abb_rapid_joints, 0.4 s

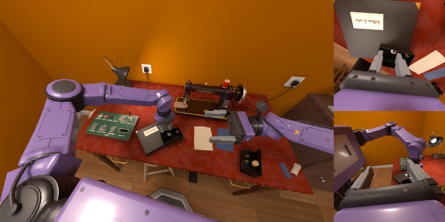R joints 138 54 26 121 49 -67 73, 382 -72 332, -21 97 -7, 98 22 1, 94. L joints 98 38 67 103 77 83 73, 461 116 106, -11 -8 -99, 60 -80 0, 36. Torso joints 732. Base. Camera 124 20 693, 61 16 -78, 26 -97 0
T_ROB_R: MoveAbsJ [137.8,53.7,26.2,121.0,48.7,-67.5,73.4], vmax, fine, tool0;
T_ROB_R: g_MoveTo 94.0;
T_ROB_L: MoveAbsJ [97.9,38.1,67.2,103.0,76.7,82.8,73.5], vmax, fine, tool0;
T_ROB_L: g_MoveTo 36.2;
Set_torso [732.0];
Set_base [0.0,0.0,0.0];

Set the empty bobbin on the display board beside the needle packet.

T_ROB_L: MoveAbsJ [95.8,34.9,67.3,101.0,76.7,80.5,69.5], vmax, fine, tool0;
Set_base [0.1,0.0,0.0];
